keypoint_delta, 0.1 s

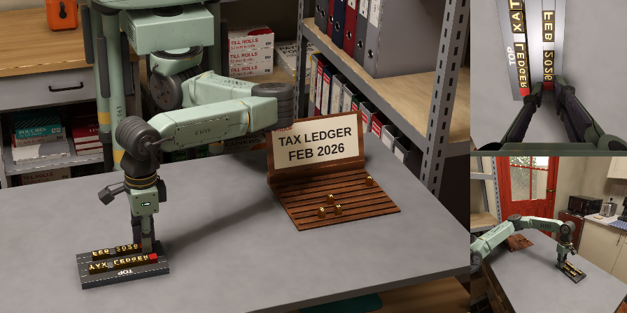R -184 958 1267, 0 100 0, -28 0 96, 19. Base. Camera 998, 0 51 86, 100 0 0

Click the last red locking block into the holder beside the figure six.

R500500500503500489497500511
